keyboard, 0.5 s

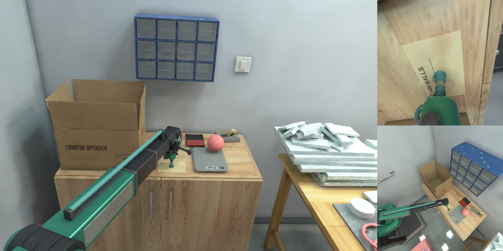R -42 824 1126, 0 100 0, 4 0 -100, 40. Camera 825, 3 46 89, 100 -6 0

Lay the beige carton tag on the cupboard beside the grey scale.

> d2 r90 s28
